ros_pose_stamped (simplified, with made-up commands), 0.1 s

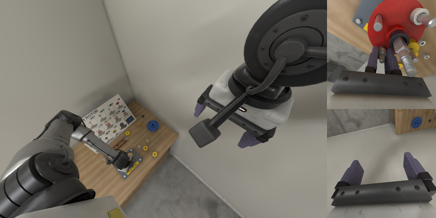R 379 27 742, 0 0 -100, 0 100 0, 94. L 135 294 115, 0 0 -100, 86 51 0, 19. Base. Camera 213 47 960, 41 37 -83, 67 -74 0
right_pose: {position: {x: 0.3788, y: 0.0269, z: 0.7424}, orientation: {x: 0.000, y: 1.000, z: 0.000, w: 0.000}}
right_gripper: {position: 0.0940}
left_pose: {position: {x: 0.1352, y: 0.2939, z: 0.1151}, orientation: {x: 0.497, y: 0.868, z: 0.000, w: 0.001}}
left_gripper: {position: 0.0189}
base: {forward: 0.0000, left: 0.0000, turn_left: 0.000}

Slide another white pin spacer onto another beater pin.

left_pose: {position: {x: 0.1345, y: 0.2941, z: 0.1010}, orientation: {x: 0.497, y: 0.868, z: 0.000, w: 0.001}}
left_gripper: {position: 0.0132}
base: {forward: -0.0001, left: 0.0000, turn_left: 0.000}
